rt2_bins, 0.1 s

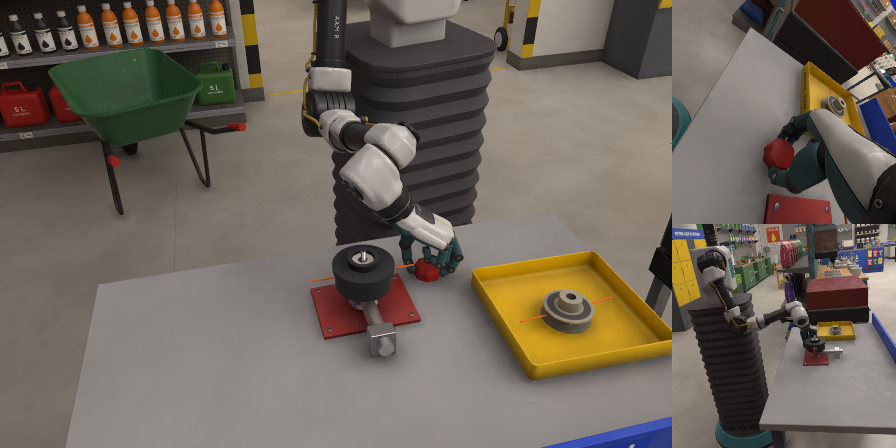R 452 -209 18, 1 0 -100, 42 91 0, 38, tips 16 20 124, 24 73 125, 6 73 125, -10 40 64, -21 39 57. Base. Camera 1110 -629 638, -77 29 -56, 38 93 -3

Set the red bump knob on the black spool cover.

0 128 127 135 128 128 130 195 128 129 127 127 126 127 128 126 127 128 128 127 128 128 126 128 128 128
